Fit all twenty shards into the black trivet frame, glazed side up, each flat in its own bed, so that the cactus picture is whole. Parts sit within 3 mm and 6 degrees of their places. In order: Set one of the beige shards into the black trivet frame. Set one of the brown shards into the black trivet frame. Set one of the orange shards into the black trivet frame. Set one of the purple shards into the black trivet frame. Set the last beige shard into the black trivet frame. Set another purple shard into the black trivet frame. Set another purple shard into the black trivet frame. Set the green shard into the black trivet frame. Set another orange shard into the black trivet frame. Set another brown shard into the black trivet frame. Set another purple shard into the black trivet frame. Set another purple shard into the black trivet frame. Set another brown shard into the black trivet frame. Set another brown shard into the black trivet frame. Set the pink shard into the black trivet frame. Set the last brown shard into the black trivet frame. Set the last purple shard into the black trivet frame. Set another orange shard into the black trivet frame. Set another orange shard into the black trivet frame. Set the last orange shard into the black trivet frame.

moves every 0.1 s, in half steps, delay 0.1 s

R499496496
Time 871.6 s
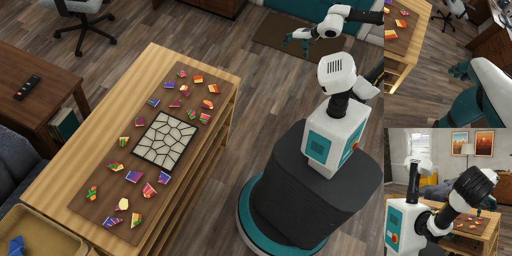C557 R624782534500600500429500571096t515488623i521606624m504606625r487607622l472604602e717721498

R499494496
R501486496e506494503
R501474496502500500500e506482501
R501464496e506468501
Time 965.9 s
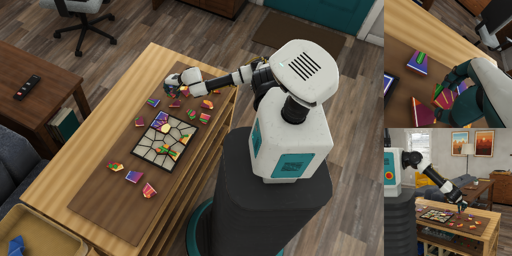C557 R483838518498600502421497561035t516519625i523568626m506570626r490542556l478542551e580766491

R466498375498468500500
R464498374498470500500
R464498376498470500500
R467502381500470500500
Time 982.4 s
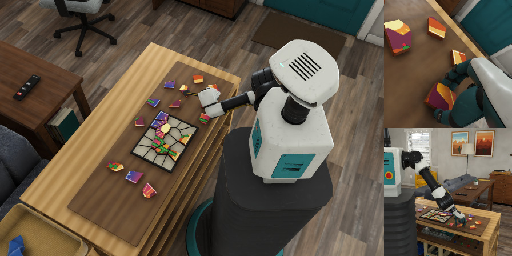C557 R527851511501600502525498597039t515517625i525572626m507571625r490540562l479539556e595774477

Rr500500497l500500498
R496498499t501513498i499493499r500500497l500500498
hold
Rr500501498l500501498
hold
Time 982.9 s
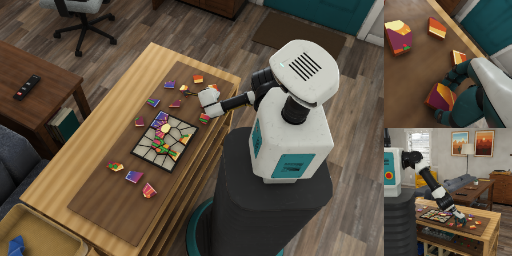C557 R527851512501600502525498597039t514516624i524571625m506570625r490540559l479540554e595774477

hold
R500488498r499501499l500501499
R498478498
R494458497
R489444492500496500500r500502499
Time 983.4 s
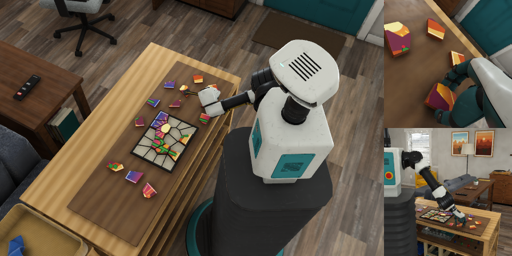C557 R527849512501600502525498597039t514516624i524571626m506570625r490541557l478541552e595773478

R472446483502486500500
R452460472502474500500
R430476456502458498500
R416488445504446499500
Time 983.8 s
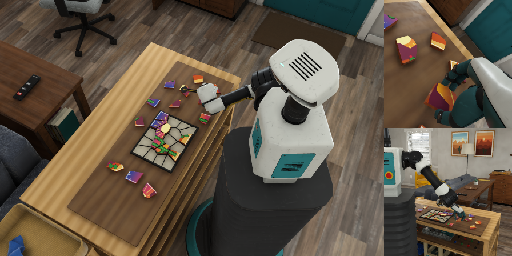C557 R523840509500600503518497598039t514516624i524571626m506570625r490543556l478542551e595769482

R408496442504440501500
R410498442504438501500
R420498444504438501500
R426498445504438503500
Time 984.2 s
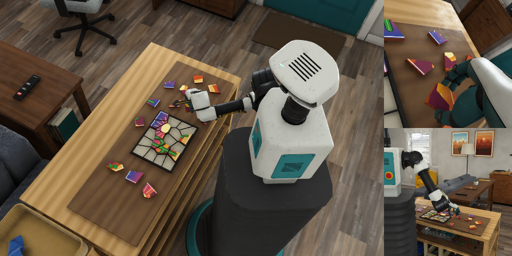C557 R505838498500600505479495598039t514516624i524571626m506570625r490543556l478542551e590782468

R434498448504438503500
R438498449504436503500
R445500450502436502500
R453498452501436504500
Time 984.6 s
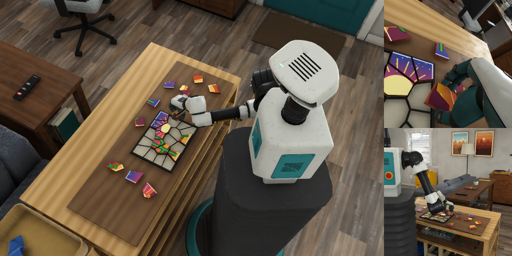C557 R488838486496600507433492574039t514516624i524571626m506570625r490543556l478542551e587786461

R461498455501438504500
R465498456501438504500
R471498457501438504500
R478498460499438504500
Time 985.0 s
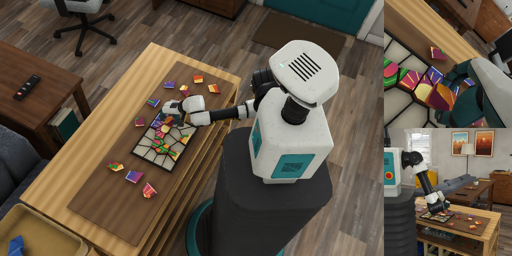C557 R479838476491599506407489536039t514516624i524571626m506570625r490543556l478542551e586786462

R486498463499436504500
R492498464499436504500
R500498465497436504500
R503496468497438504500
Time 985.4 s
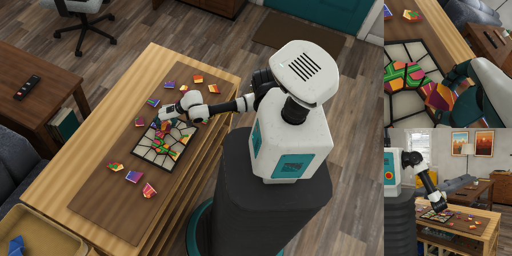C557 R476838469487599503401487496039t514516624i524571626m506570625r490543556l478542551e585783469

R511498469497438504500
R515500470497440504500
R518510475498446502500
R517518481496456501500
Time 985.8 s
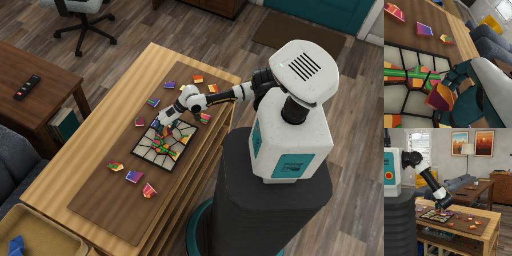C557 R477839462484599495416484448039t514516624i524571626m506570625r490543556l478542551e582777479

R514518488496472499500
R509512493498486500500
hold
R500500498
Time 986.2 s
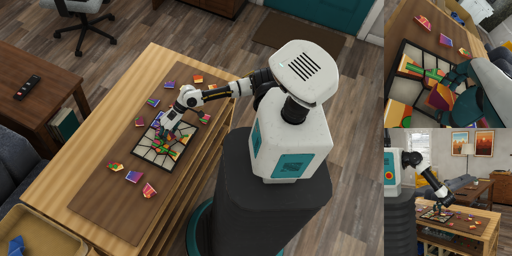C557 R480842459485598490430482431039t514516624i524571626m506570625r490543556l478542551e579776481

R500498498500500498500
R500498498
hold
hold
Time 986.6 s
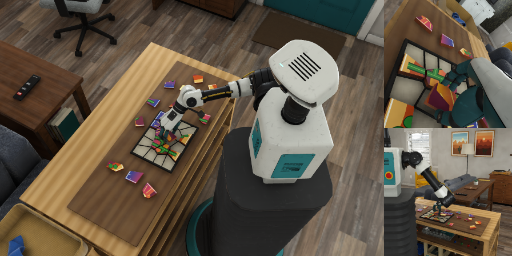C557 R480843459485598490430482430039t514516624i524571626m506570625r490543556l478542551e578776481

hold
R500498498
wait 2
R501500496
R501504496502498498500
R499510496
R499512494502500498500
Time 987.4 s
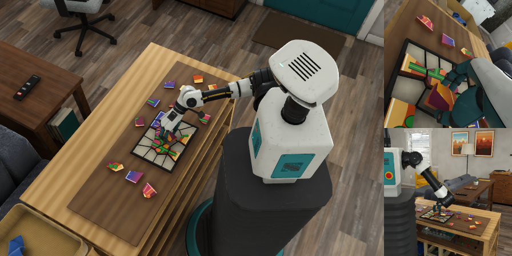C557 R481844459486599490431483430039t514516624i524571626m506570625r490543556l478542551e578777480

R499516494500500498500
R501516496
R500510498
R498504498
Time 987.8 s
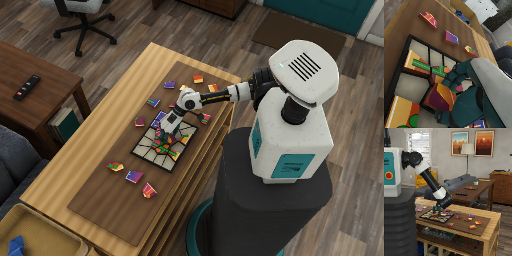C557 R480847458487599491431484430039t514516624i524571626m506570625r490543556l478542551e577779477

R498500500
hold
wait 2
Rt500507499i499496499m500498499
Rt500499500i500499500m500499500
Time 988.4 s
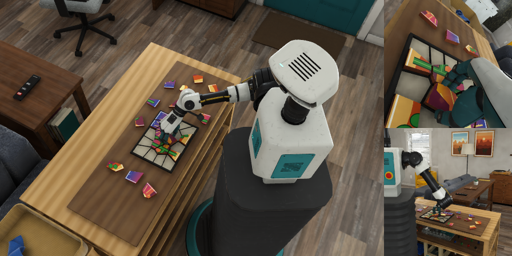C557 R480848458487599490431484430039t514516624i524571626m506570625r490543556l478542551e577780477

Rt500498500i500502500m500502500
Rt500496500i500504500m500504500
R500490498t500491500i500513500m500514500r500499502l500499501
R500480498t501489500i500516500m500516500r500497503l500499504
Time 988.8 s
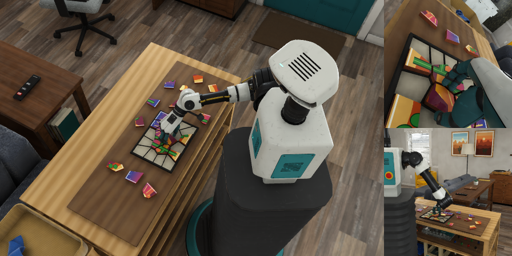C557 R480848458487599491431484430046t514513624i524575626m506574625r490543556l478542551e577780477

R500466500t501494500i500511500m500512500r500498506l500499503
R501458506t501499500r500499504l501499505
R506464525502502498500
R510478548502504498500r500500502l501499504
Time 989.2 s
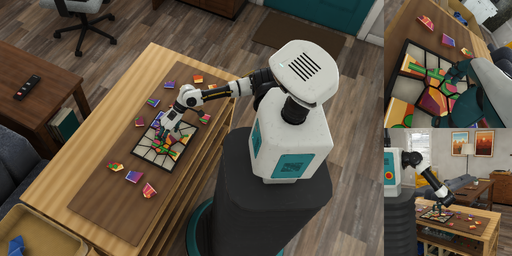C557 R481842459487599491431484430068t515505624i524588626m506588625r490540561l478540555e578776482

R518488576503506496500r500500502
R522496597503508494500r500500502
R524498608503510494500r500500502l500500501
R526498610503510494500r500500502
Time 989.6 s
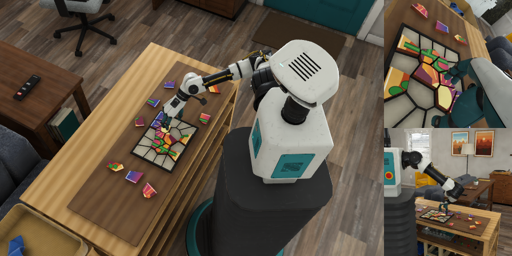C557 R484839475489599493427487433067t515506624i524588626m506588625r490540564l479539559e578762495

R526496612503510494500
R524496611503508494500r500500501
R526496612503508494500
R526496610503510494500
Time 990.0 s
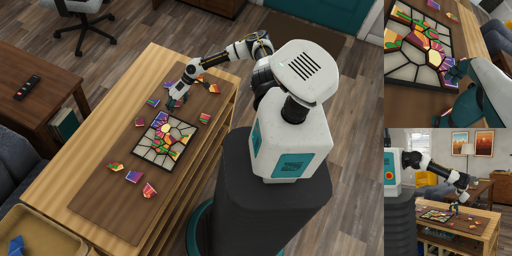C557 R491840503493600496422492438067t515506624i524588626m506588625r490540566l479539560e573746505

R526496610503510494500
R526500608503510494500
R523510595501508494500
R518520574501506496500
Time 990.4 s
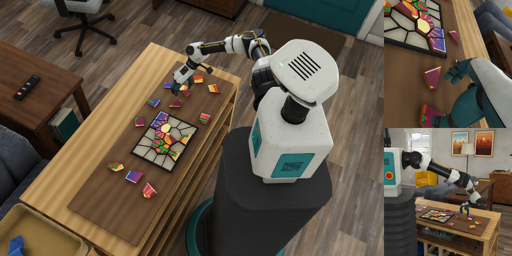C557 R496840524496600498418496443067t515506624i524588626m506588625r490540566l479539560e569745505

R511520542
R507514517502502498500
hold
R502498498
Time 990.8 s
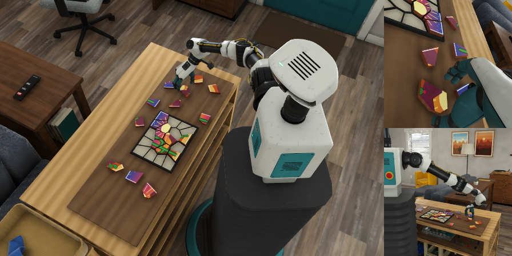C557 R498844536498600498416497446067t515506624i524588626m506588625r490540566l479539560e562753501

hold
hold
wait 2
R501494494
R501492494
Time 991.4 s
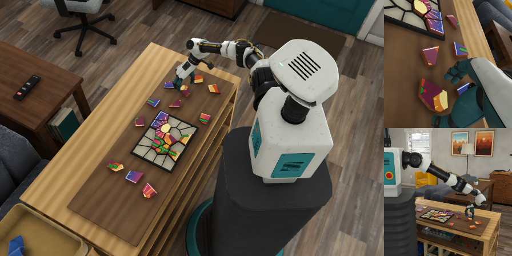C557 R499845536498600499416497446067t515506624i524588626m506588625r490540566l479539560e562754501

hold
hold
hold
R499506496t500505500i500496500m500495500
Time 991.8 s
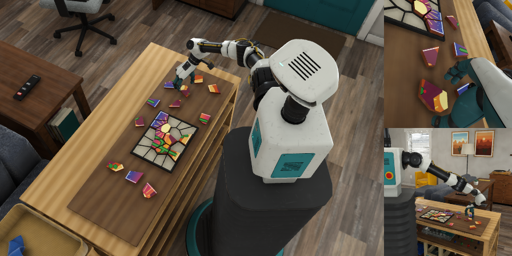C557 R499844536498600499416497446067t515506624i524588626m506588625r490540566l479539560e563753501

R499516496
R499524494t500505500i500496500m500495500
R501522496500500498500t500504500i500496500m500495500
R501516494t500504500i500496500m500495500
